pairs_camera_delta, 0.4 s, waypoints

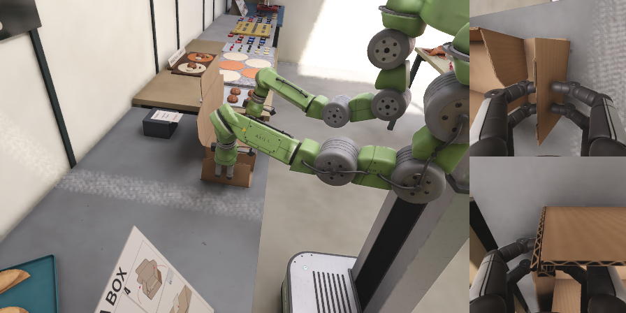R 51 -118 1349, -29 75 60, -15 58 -80, 4, tips 18 -11 130, 18 9 130, -18 8 129, -18 -13 130. L -26 45 1046, -1 57 82, -19 81 -56, 6, tips 19 12 129, 18 -10 129, -18 -10 129, -18 11 128. Base. Camera 697, 7 -81 -58

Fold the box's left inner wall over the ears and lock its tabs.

R: position x=+0 y=+1 z=+0 rotation rx=+0.0 ry=+0.1 rz=-0.4 grip=-4 thumb thumb_x=+0 thumb_y=+13 thumb_z=-10 index index_x=+0 index_y=-19 index_z=-14 middle middle_x=+0 middle_y=-17 middle_z=-11 ring ring_x=+0 ring_y=+16 ring_z=-9 | L: position x=+7 y=-51 z=-5 rotation rx=+5.6 ry=+0.8 rz=-0.5 grip=-6 thumb thumb_x=+0 thumb_y=-4 thumb_z=-1 index index_x=+0 index_y=+6 index_z=-3 middle middle_x=+0 middle_y=+6 middle_z=-3 ring ring_x=+0 ring_y=-6 ring_z=-2 | base forward=+0 left=+0 turn_left=+0.0
